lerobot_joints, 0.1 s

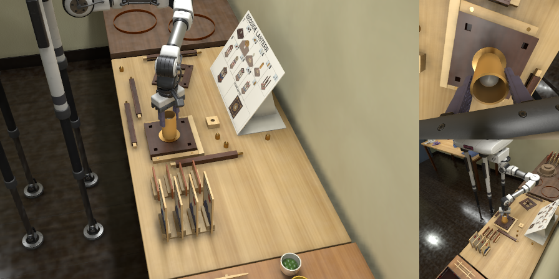R joints -1 89 100 115 95 80 125, 487 -369 106, 0 -2 -100, -86 -51 1, 50. Torso joints 658. Base. Camera 297 -1649 1275, 18 69 -70, 97 -23 2
{"j1.pos": -1.4, "j2.pos": 89.0, "j3.pos": 100.0, "j4.pos": 115.1, "j5.pos": 95.4, "j6.pos": 80.4, "j7.pos": 125.4, "grip.pos": 46, "t1.pos": 658.5, "forward.pos": 0.0, "left.pos": 0.0, "turn_left.pos": 0.0}

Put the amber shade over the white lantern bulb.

{"j1.pos": -1.5, "j2.pos": 88.9, "j3.pos": 100.1, "j4.pos": 115.1, "j5.pos": 95.5, "j6.pos": 80.2, "j7.pos": 125.4, "grip.pos": 62, "t1.pos": 658.4, "forward.pos": 0.0, "left.pos": -0.1, "turn_left.pos": 0.0}
